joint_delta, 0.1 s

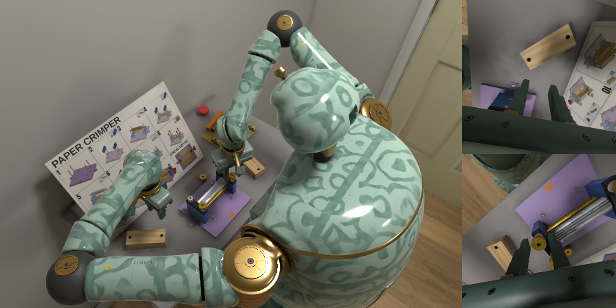R joints 127 12 -127 125 115 -60 141, 350 -56 108, 0 0 -100, 42 91 0, 31. L joints 100 45 -98 117 117 -99 12, 436 181 117, 0 0 -100, 100 -1 0, 33. Torso joints 286. Base. Camera -37 448 996, 39 -50 -78, -78 -62 1

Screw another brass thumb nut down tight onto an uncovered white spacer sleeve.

R461526536499492443239500 B500500500
